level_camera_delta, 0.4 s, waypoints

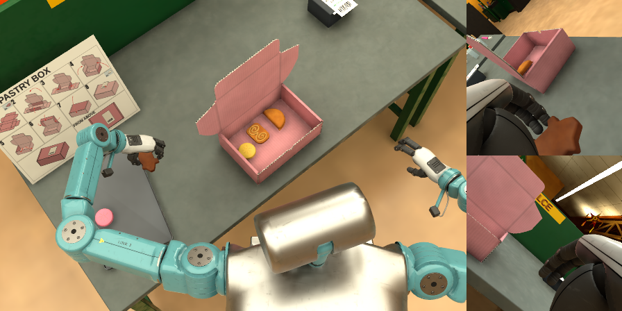R 402 1397 596, -32 82 47, -46 -57 68, 60, tips 15 9 124, 21 84 125, 5 84 125. L -340 1400 619, -1 100 0, -93 0 -37, 48, tips 15 -14 124, 21 -77 125, 4 -76 125. Base. Camera 1527, -6 91 40, 100 6 0

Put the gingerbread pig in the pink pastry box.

R500500500500500500501t500500500i500500500m500500500 L648486485507505499485t501486498i500509499m500505499
